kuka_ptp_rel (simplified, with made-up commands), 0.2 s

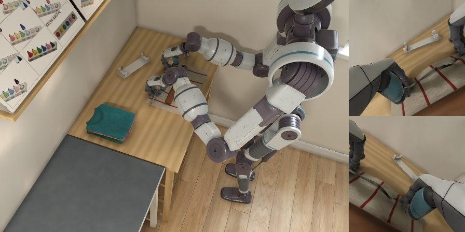R joints 15 13 -8 110 4 -77 18, 621 -217 817, 0 1 -100, 100 -9 0, 0, tips 22 53 149, 29 68 152, 6 72 152. L joints 34 20 -44 103 7 -77 42, 640 7 818, -1 0 -100, -100 9 1, 0, tips 23 -51 150, 30 -70 153, 6 -72 153. Torso joints 554. Base. Camera 303 1218 2302, 11 -59 -80, -97 -25 6

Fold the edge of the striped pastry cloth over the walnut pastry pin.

R: PTP_REL {A1 0.22, A2 -0.09, A3 0.07, A4 -0.12, A5 -0.02, A6 -0.19, A7 0.17}
R: GRIP(0.4)
L: PTP_REL {A1 0.19, A2 -0.08, A3 0.05, A4 -0.22, A5 0.06, A6 0.06, A7 -0.10}
L: SET_thumb({thumb_x 0.0, thumb_y -1.2, thumb_z -0.3})
L: SET_index({index_x 0.0, index_y 1.2, index_z -0.7})
L: SET_middle({middle_x 0.0, middle_y 1.5, middle_z -0.8})
